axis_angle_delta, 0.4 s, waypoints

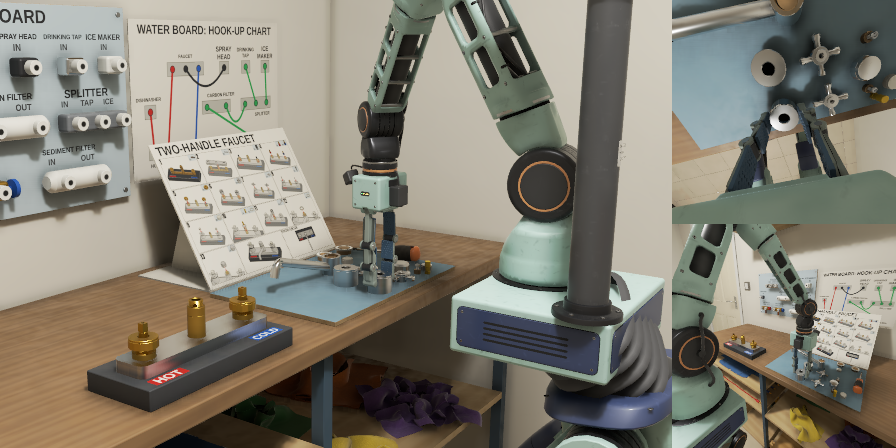R 387 -116 47, -1 0 -100, -2 -100 0, 46. Base. Camera -403 1182 467, 55 -81 -21, -82 -57 1

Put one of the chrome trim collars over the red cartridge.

position: 0.3 4.5 4.4; rotation: 0.03 -0.87 0.49 0.7; gripper: 3.7
base: 0.0 0.0 0.0
